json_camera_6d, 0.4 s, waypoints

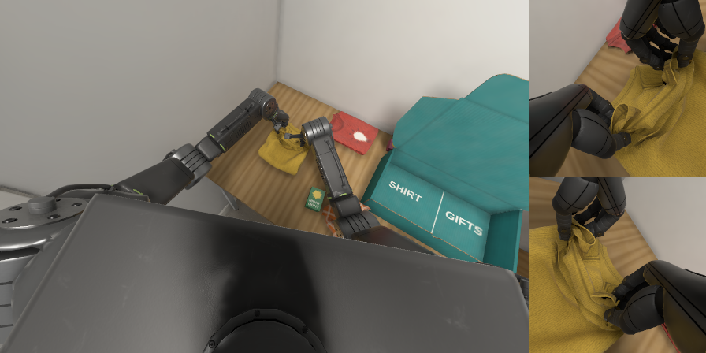R 151 -133 710, -1 47 88, 18 -87 47, 3, tips 14 33 104, 18 50 105, 4 47 104, -11 45 103, -23 45 92. L 60 -190 735, -7 47 88, -76 54 -35, 2, tips 14 -33 103, 17 -48 105, 3 -48 104, -11 -43 102, -23 -44 92. Base. Camera 1477, 0 -40 -91
{"right": {"position": [0.151, -0.133, 0.710], "rotation": [-0.983, -0.166, 0.075, 0.182, -0.865, 0.468], "gripper": 0.003, "thumb": [0.014, 0.033, 0.104], "index": [0.018, 0.050, 0.105], "middle": [0.004, 0.047, 0.104], "ring": [-0.011, 0.045, 0.103], "little": [-0.023, 0.045, 0.092]}, "left": {"position": [0.060, -0.190, 0.735], "rotation": [0.641, 0.698, -0.319, -0.764, 0.540, -0.354], "gripper": 0.002, "thumb": [0.014, -0.033, 0.103], "index": [0.017, -0.048, 0.105], "middle": [0.003, -0.048, 0.104], "ring": [-0.011, -0.043, 0.102], "little": [-0.023, -0.044, 0.092]}, "base": [0.000, 0.000, 0.000]}

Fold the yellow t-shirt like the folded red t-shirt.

{"right": {"position": [0.168, -0.148, 0.735], "rotation": [-0.980, -0.183, 0.081, 0.199, -0.836, 0.512], "gripper": 0.000, "thumb": [0.015, 0.050, 0.096], "index": [0.017, 0.039, 0.101], "middle": [0.004, 0.043, 0.103], "ring": [-0.011, 0.043, 0.102], "little": [-0.023, 0.045, 0.092]}, "left": {"position": [0.076, -0.206, 0.760], "rotation": [0.642, 0.699, -0.315, -0.760, 0.527, -0.381], "gripper": 0.000, "thumb": [0.015, -0.050, 0.096], "index": [0.017, -0.038, 0.101], "middle": [0.003, -0.043, 0.102], "ring": [-0.011, -0.043, 0.102], "little": [-0.023, -0.044, 0.092]}, "base": [0.000, 0.000, -0.001]}
